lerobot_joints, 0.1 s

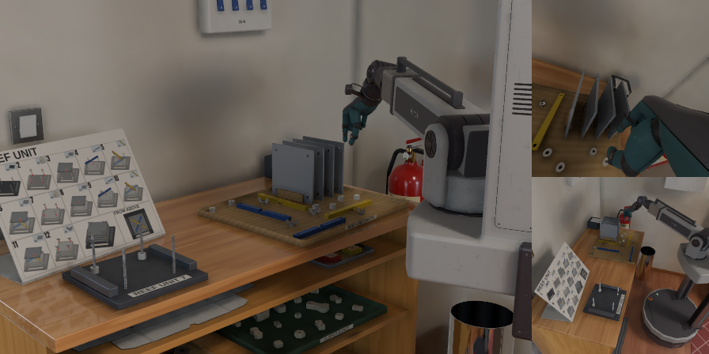R joints 53 97 80 13 -62 -7, 491 -493 198, 11 11 -99, 70 -72 0, 11, tips 15 26 122, 15 69 123, 6 36 87, -8 32 78, -18 32 70. Torso joints 684. Base. Camera -214 1448 627, 43 -86 -25, -90 -45 -1
{"j1.pos": 53.4, "j2.pos": 97.2, "j3.pos": 79.7, "j4.pos": 13.5, "j5.pos": -61.7, "j6.pos": -7.0, "grip.pos": 12, "thumb_x.pos": 15.1, "thumb_y.pos": 26.2, "thumb_z.pos": 121.7, "index_x.pos": 15.1, "index_y.pos": 68.7, "index_z.pos": 123.0, "middle_x.pos": 6.5, "middle_y.pos": 36.1, "middle_z.pos": 86.8, "ring_x.pos": -8.3, "ring_y.pos": 31.6, "ring_z.pos": 77.8, "little_x.pos": -18.4, "little_y.pos": 32.3, "little_z.pos": 70.2, "t1.pos": 683.6, "forward.pos": 0.0, "left.pos": 0.0, "turn_left.pos": 0.0}

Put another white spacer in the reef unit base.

{"j1.pos": 55.6, "j2.pos": 93.9, "j3.pos": 91.6, "j4.pos": 13.1, "j5.pos": -57.8, "j6.pos": -7.2, "grip.pos": 12, "thumb_x.pos": 14.4, "thumb_y.pos": 26.5, "thumb_z.pos": 122.4, "index_x.pos": 14.8, "index_y.pos": 69.1, "index_z.pos": 123.1, "middle_x.pos": 6.3, "middle_y.pos": 35.9, "middle_z.pos": 86.9, "ring_x.pos": -8.3, "ring_y.pos": 31.5, "ring_z.pos": 77.4, "little_x.pos": -18.1, "little_y.pos": 32.6, "little_z.pos": 70.8, "t1.pos": 683.6, "forward.pos": 0.0, "left.pos": 0.0, "turn_left.pos": 0.0}
